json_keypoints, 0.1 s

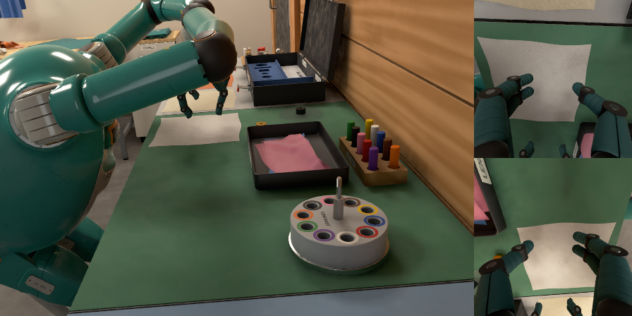R 394 55 93, -2 1 -100, -99 11 2, 61, tips 0 -40 146, 12 39 147, -12 39 147. L 418 231 92, -1 0 -100, 100 -10 -1, 61, tips 0 40 146, 12 -39 147, -12 -39 146. Base. Camera 381 -1054 433, 8 91 -40, 99 -11 -7
{"right": {"points": [396.8, 54.1, 212.5, 434.6, 50.7, 91.6, 353.8, 59.3, 93.5], "thumb": [0.0, -39.6, 145.7], "index": [11.5, 38.9, 146.8], "middle": [-11.5, 38.9, 146.9]}, "left": {"points": [418.9, 231.7, 211.8, 458.6, 227.4, 91.5, 377.6, 235.5, 92.1], "thumb": [0.0, 39.9, 145.6], "index": [11.5, -38.6, 146.8], "middle": [-11.5, -38.6, 146.4]}, "base": [0.0, 0.0, 0.000]}

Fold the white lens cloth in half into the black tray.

{"right": {"points": [371.5, 68.8, 194.4, 409.2, 65.6, 73.4, 327.9, 74.2, 75.5], "thumb": [0.0, -39.9, 145.8], "index": [11.5, 38.8, 146.8], "middle": [-11.5, 38.6, 146.9]}, "left": {"points": [396.7, 247.0, 193.0, 435.7, 242.4, 72.5, 354.3, 251.1, 73.6], "thumb": [0.0, 40.0, 145.6], "index": [11.5, -38.9, 146.8], "middle": [-11.5, -39.0, 146.4]}, "base": [0.0, -0.2, 0.000]}
